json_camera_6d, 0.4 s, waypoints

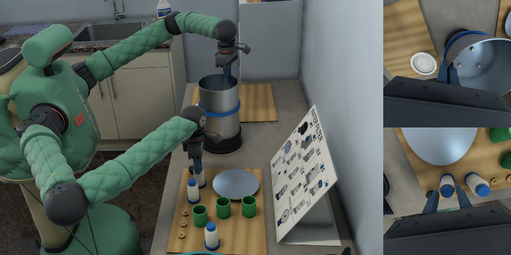R 24 142 1437, 9 84 53, -10 54 -84, 41. L 150 -202 1639, 9 84 53, -52 49 -70, 3. Base. Camera 984, -8 -84 -53
{"right": {"position": [0.024, 0.142, 1.437], "rotation": [0.991, -0.023, -0.129, -0.096, 0.540, -0.836], "gripper": 0.041}, "left": {"position": [0.150, -0.202, 1.639], "rotation": [0.849, 0.217, -0.481, -0.521, 0.494, -0.696], "gripper": 0.003}, "base": [0.000, 0.000, 0.000]}

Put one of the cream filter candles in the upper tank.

{"right": {"position": [0.024, 0.142, 1.437], "rotation": [0.991, -0.023, -0.130, -0.097, 0.540, -0.836], "gripper": 0.041}, "left": {"position": [0.150, -0.198, 1.642], "rotation": [0.849, 0.219, -0.481, -0.522, 0.487, -0.700], "gripper": 0.000}, "base": [0.000, 0.000, 0.000]}
